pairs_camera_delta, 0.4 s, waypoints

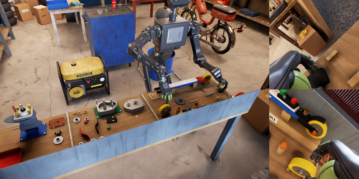R 237 71 1405, -1 77 64, 37 60 -71, 39, tips 15 20 124, 24 73 125, 6 74 125, -10 40 66, -21 39 59. L 783 1 1704, -1 77 64, -98 12 -16, 38, tips 15 -18 124, 24 -71 126, 6 -72 126, -10 -40 66, -21 -39 60. Base. Camera 1089, 1 -77 -64

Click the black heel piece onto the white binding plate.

R: position x=+0 y=+0 z=+0 grip=+1 thumb thumb_x=+0 thumb_y=+0 thumb_z=+0 index index_x=+0 index_y=+0 index_z=+0 middle middle_x=+0 middle_y=+0 middle_z=+0 ring ring_x=+0 ring_y=+0 ring_z=+0 little little_x=+0 little_y=+0 little_z=+0 | L: position x=+0 y=+1 z=+1 rotation rx=+0.1 ry=-0.1 rz=+0.2 grip=-20 thumb thumb_x=+2 thumb_y=-23 thumb_z=-5 index index_x=-1 index_y=+10 index_z=-3 middle middle_x=+0 middle_y=+11 middle_z=-4 ring ring_x=+0 ring_y=+0 ring_z=-3 little little_x=+0 little_y=+0 little_z=-3 | base forward=+0 left=+0 turn_left=+0.0
